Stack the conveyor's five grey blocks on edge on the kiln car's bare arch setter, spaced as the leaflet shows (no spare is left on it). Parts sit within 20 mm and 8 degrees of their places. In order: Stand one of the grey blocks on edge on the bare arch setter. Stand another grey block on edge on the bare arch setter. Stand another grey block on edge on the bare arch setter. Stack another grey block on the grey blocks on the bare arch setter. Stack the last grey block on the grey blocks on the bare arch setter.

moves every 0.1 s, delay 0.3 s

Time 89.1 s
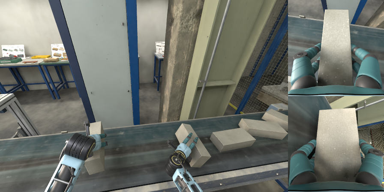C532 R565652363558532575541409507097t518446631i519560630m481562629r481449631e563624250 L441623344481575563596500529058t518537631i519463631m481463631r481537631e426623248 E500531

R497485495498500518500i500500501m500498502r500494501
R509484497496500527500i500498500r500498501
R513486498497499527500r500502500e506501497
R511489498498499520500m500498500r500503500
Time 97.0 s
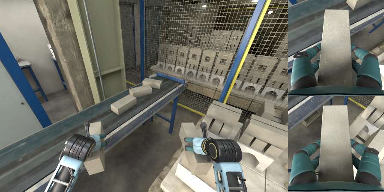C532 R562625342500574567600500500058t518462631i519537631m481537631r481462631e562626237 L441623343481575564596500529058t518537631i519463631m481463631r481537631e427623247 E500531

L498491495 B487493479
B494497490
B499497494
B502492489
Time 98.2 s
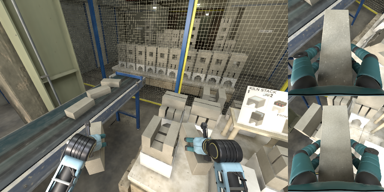C532 R563625342500574567600500500058t518462631i519536631m481537631r481462631e562626240 L442623343480575564596501529058t518537631i519463631m481463631r481537631e427623247 E500531

L503489491501500500500 B507442421
B507440420
B507440420
L502489492 B507442422
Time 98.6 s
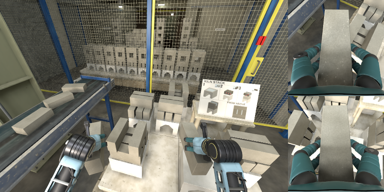C532 R562625342500574567600500500058t518462631i519536631m481537631r481462631e562626239 L442623343481575564596500529058t518537631i519463631m481463631r481537631e427623246 E500531

B507444425
L499489492 B506448430
B506452436
B506458443
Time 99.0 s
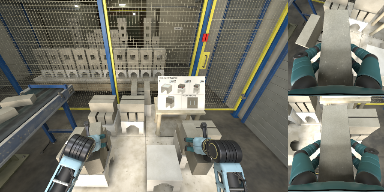C532 R562625342500574567600500500058t518462631i519537631m481537631r481462631e561626239 L441623342481575563596500529058t518537631i519463631m481463631r481537631e425623246 E500531

B505464451
B504470460
B504477470
B503486480
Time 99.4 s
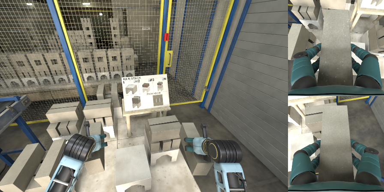C532 R562625342500574567600500500058t518462631i519537631m481537631r481462631e563626238 L441623343481575563596500529058t518537631i519463631m481463631r481537631e428623248 E500531

B501494491
hold
hold
hold
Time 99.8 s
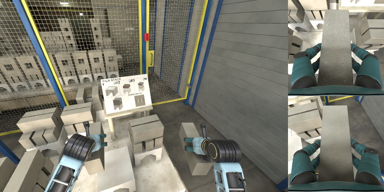C532 R561625342500574567600500500058t518462631i519537631m481537631r481462631e559626240 L441623343481575563596500529058t518537631i519463631m481463631r481537631e424623247 E500531

hold
hold
R502498495 L500491495501500501500
R500497495 L493494498
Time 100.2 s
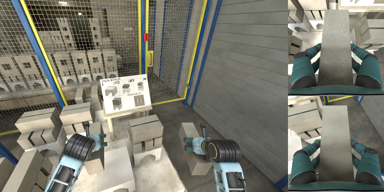C532 R562624342500574567600500500058t518462631i519536631m481537631r481462631e562626240 L442623343481575563596500529058t518537631i519463631m481463631r481537631e427623247 E500531

L481501506503498501500
R498489493501500500500 L473509514504497501500
L471519515504497501500
L477526511504498501500e494499496
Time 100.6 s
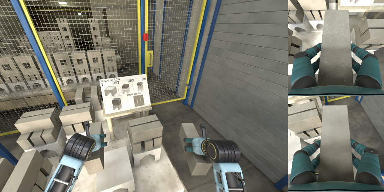C532 R562627343500575567600500500058t518462631i519537631m481537631r481462631e561626239 L440624344480575563596501529058t518537631i519463631m481463631r481537631e425623247 E500531

L487532503e496501492
R501490493 L496535497e500502490
L501539493e503503490
L502541492e504503492
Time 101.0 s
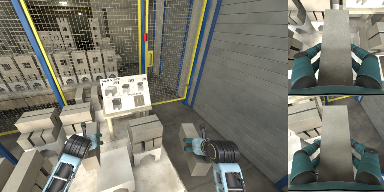C532 R562626343500575567600500500058t518462631i519537631m481537631r481462631e561626239 L432631350478573564595501532058t518537631i519463631m481463631r481537631e424622246 E500531

L502542493e505502495
L501541493e506502497
L501539493e507501500
L501538493e508501503
